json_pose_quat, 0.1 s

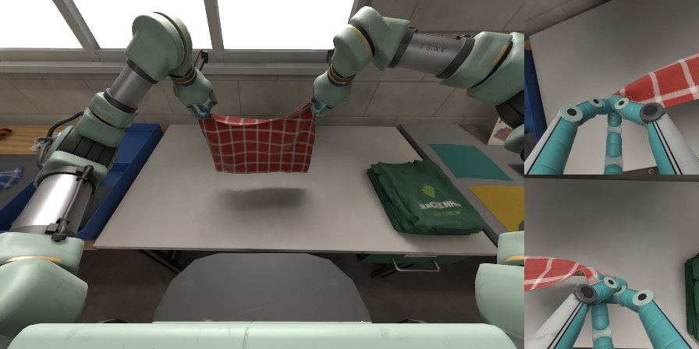R 624 -179 1185, 53 0 -85, -42 -87 -26, 17, tips 0 13 139, -18 6 137, -6 -17 140. L 623 180 1185, 53 1 -85, 15 -98 9, 0, tips 0 4 147, 1 -5 144, -13 -3 148. Base. Head 0 49. Camera 106 0 1467, 66 0 -75, 0 -100 0
{"right": {"position": [0.624, -0.179, 1.185], "rotation": [0.070, -0.929, 0.246, -0.267], "gripper": 0.017, "thumb": [0.000, 0.013, 0.139], "index": [-0.018, 0.006, 0.137], "middle": [-0.006, -0.017, 0.140]}, "left": {"position": [0.623, 0.180, 1.185], "rotation": [0.021, 0.958, 0.087, 0.273], "gripper": 0.000, "thumb": [0.000, 0.004, 0.147], "index": [0.001, -0.005, 0.144], "middle": [-0.013, -0.003, 0.148]}, "base": [0.000, 0.000, 0.000], "head": [0.000, 0.850]}

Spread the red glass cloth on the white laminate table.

{"right": {"rotation": [0.070, -0.929, 0.246, -0.268], "gripper": 0.052, "thumb": [0.000, 0.030, 0.123], "index": [-0.033, -0.019, 0.110], "middle": [0.029, -0.017, 0.111]}, "left": {"gripper": 0.050, "thumb": [0.000, -0.028, 0.120], "index": [-0.030, 0.017, 0.108], "middle": [0.031, 0.018, 0.106]}}
